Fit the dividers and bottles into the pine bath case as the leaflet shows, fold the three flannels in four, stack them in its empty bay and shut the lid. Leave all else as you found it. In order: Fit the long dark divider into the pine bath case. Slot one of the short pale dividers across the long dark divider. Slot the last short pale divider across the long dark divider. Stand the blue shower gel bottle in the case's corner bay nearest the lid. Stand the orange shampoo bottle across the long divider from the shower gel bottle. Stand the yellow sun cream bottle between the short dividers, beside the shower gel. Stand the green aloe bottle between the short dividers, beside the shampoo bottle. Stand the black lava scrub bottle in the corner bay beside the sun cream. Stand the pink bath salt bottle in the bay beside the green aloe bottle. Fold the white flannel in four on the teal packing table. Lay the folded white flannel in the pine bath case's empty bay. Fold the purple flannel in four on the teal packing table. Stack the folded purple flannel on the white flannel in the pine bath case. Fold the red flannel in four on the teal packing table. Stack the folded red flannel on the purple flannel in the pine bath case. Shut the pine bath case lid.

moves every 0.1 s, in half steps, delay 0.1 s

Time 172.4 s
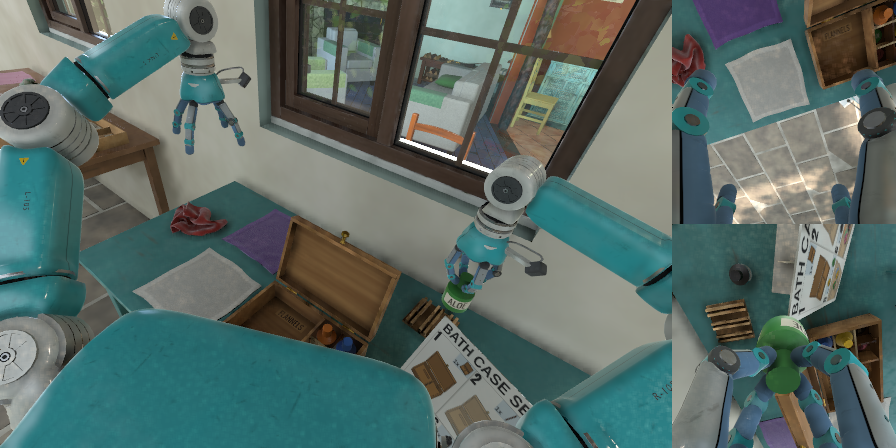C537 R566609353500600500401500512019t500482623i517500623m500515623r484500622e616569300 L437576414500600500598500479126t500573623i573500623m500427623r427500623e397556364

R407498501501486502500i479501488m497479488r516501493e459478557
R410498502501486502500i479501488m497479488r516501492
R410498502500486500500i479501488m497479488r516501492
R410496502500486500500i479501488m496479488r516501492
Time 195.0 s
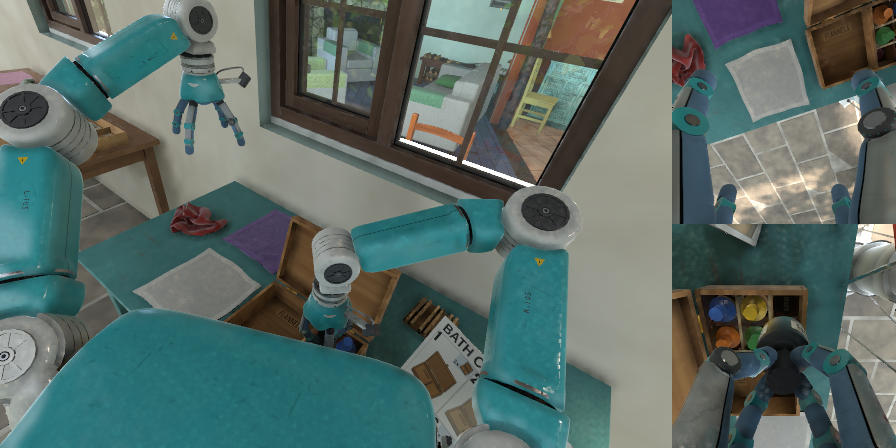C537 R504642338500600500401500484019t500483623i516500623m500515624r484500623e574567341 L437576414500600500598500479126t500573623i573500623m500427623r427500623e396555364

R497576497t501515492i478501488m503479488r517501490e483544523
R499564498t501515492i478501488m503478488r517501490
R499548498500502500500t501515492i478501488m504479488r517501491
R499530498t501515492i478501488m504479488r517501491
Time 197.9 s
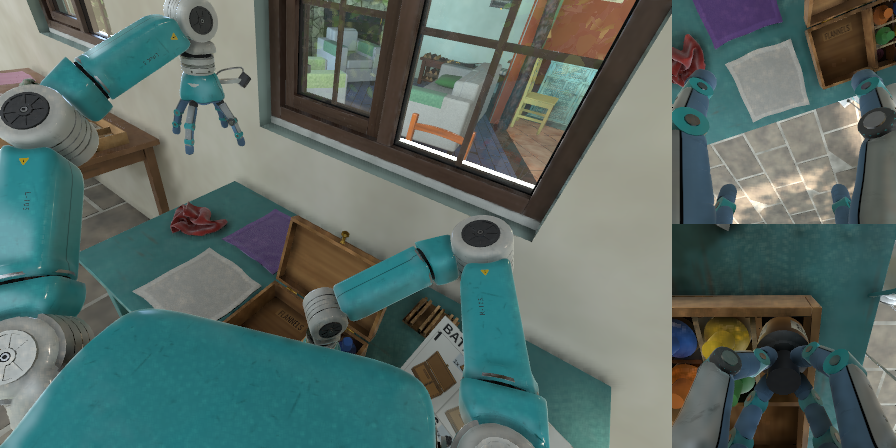C537 R503673338500600500401500485019t500483623i516500623m500515624r484500623e567587349 L437576414500600499598500479126t500573623i573500623m500427623r427500623e397556364

R499508498t501515492i478501488m504479488r517501491
R499508498t501515492i478501488m504479488r516501491
R499508498t501515492i478501487m504479488r516501491
R499508498t501515492i478501487m504479488r516501491
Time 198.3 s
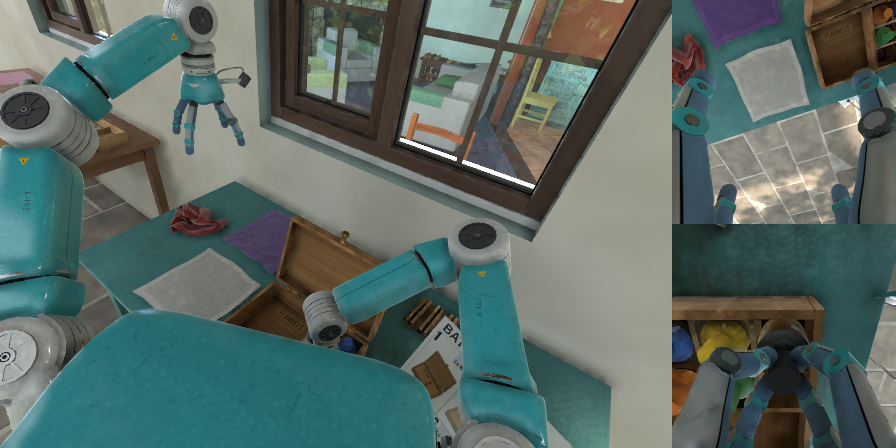C537 R503676338500600500401500485019t500483623i516500623m500515624r484500623e567589350 L437576414500600499598500479126t500573623i573500623m500427623r427500623e397556364

R499508498t501515492i478501488m504479489r516501492
R499508498t501515492i478501488m504479489r516501492
R499508498t501515492i478501488m504479489r516501492
R501508497t501515492i478501487m504478488r516501491
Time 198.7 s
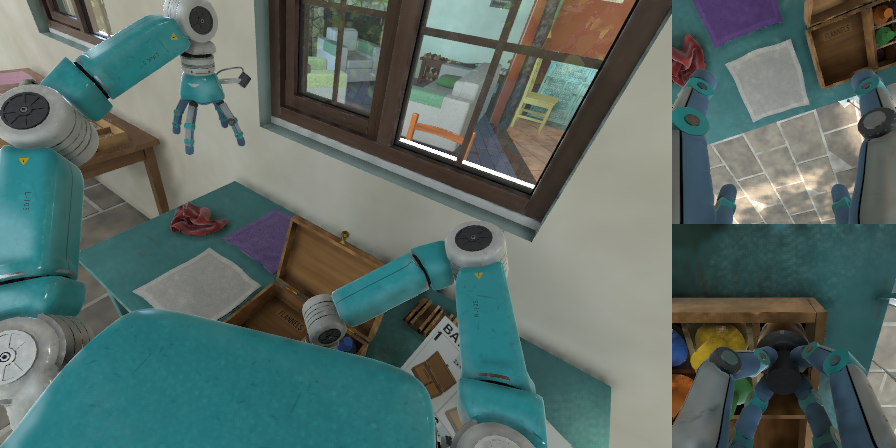C537 R503678338500600500401500485019t500483623i516500623m500516624r484500623e566590350 L437576414500600499598500479126t500573623i573500623m500427623r427500623e397556364

R501508497t501515492i478501487m504478488r516501491
R499510498t501515492i478501487m504478488r516501491
R499510498t501515492i478501487m504479488r516501491e494504502
R499508498t501515492i478501488m504479488r516501492
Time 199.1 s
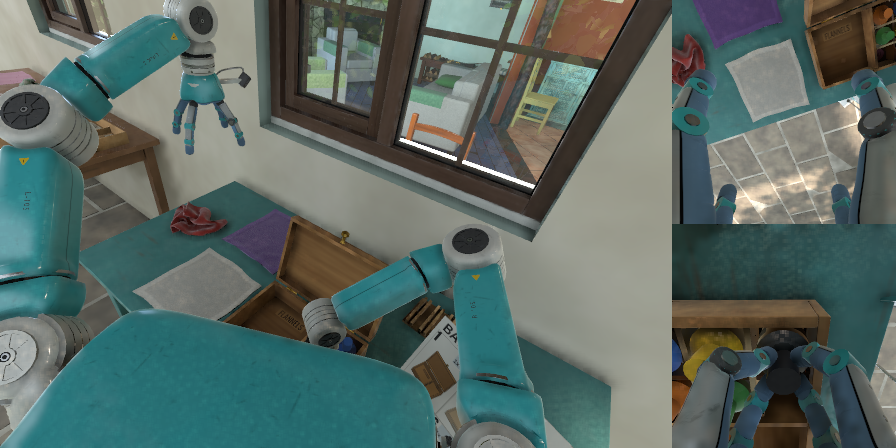C537 R503681338500600500401500485019t500483623i516500623m500515624r484500623e566592351 L437576414500600499598500479126t500573623i573500623m500427623r427500623e397556364

R500506500t501515492i478501488m504479488r516501492
R500508500t501515492i478501487m504479488r516501491
R499508498t501515492i478501487m504479488r516502491
R499506498t501515492i478501487m504479488r516502491
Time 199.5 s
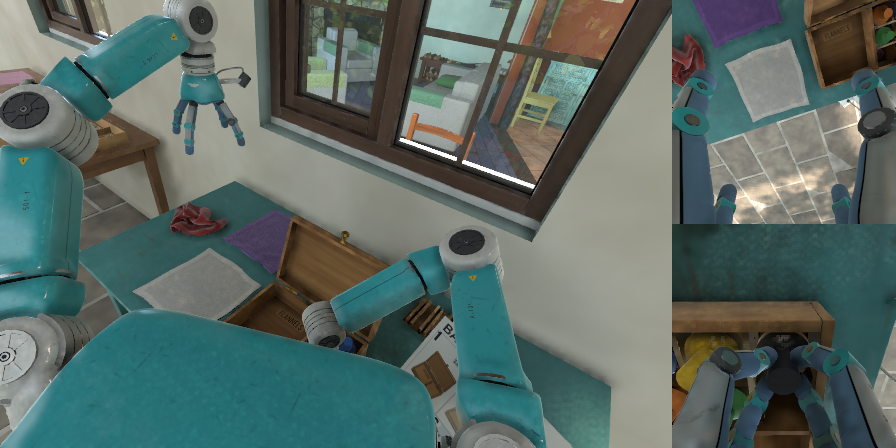C537 R503683338500600500401500485019t500483623i516500623m500515624r484500623e565593351 L437576414500600499598500479126t500573623i573500623m500427623r427500623e397556364

R499496498t501515492i479501488m504479489r516502492
Rt501515492i479501488m504479489r516502492
Rt501515492i479501488m504479489r516502492
Rt501515492i479502488m505479488r516502491
Rt501515492i479502488m505479488r516502491
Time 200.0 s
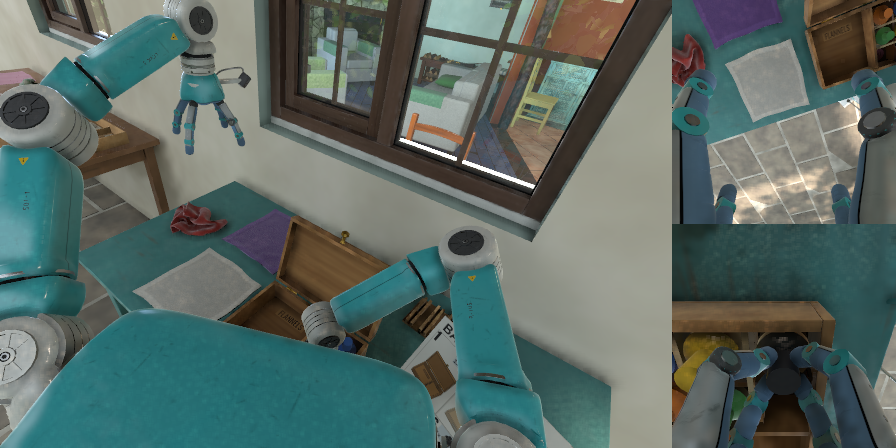C537 R503683338500600500401500485019t500483623i516500623m500516624r484500623e565594351 L437576414500600499598500479126t500573623i573500623m500427623r427500623e397556364

Rt501515492i479502488m505479488r516502491
Rt501512494i483501491m503483491r513501494
Rt500505498i493501497m502493497r505501498
R501498497t500499500i501500500m500501500r499500500
Rt500498500i502500500m500502500r498500500
Rt500497500i503500500m500503500r497500500
R499498498t500496500i504500500m500504500r496500500
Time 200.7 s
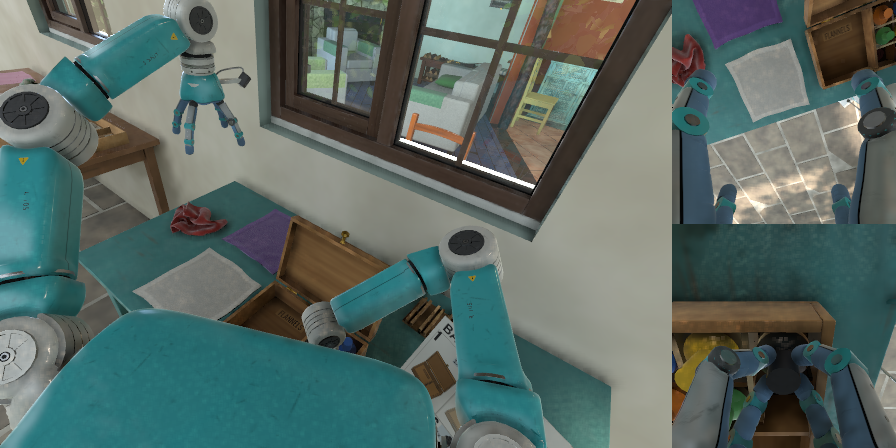C537 R503683338500600500401500485023t500481624i518500624m500517624r482500623e565594351 L437576414500600499598500479126t500573623i573500623m500427623r427500623e397556364

Rt500490500i510500500m500512499r490500500
Rt500492500m500510499r492500500
Rm500507499
Ri503500500
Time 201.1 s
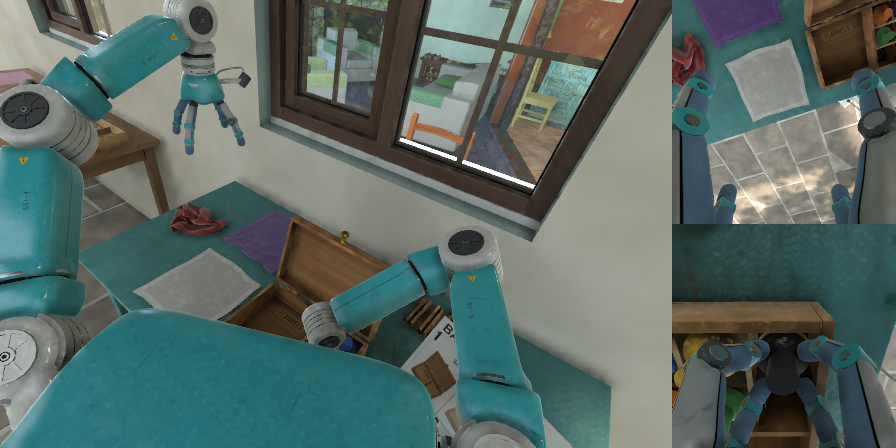C537 R503683338500600500401500485039t500473624i525500624m500525623r475500623e565594351 L437576414500600499598500479126t500573623i573500623m500427623r427500623e397556364

hold
hold
R499490498
R499482498
R499468498
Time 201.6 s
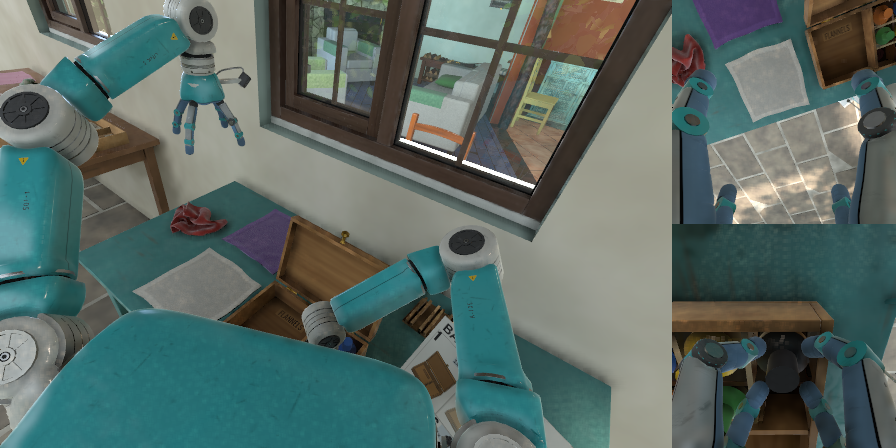C537 R503682338500600500401500485043t500472624i528500624m500528623r472500623e565593351 L437576414500600499598500479126t500573623i573500623m500427623r427500623e397556364

R500454500
R502438499
R504424499
R505414502
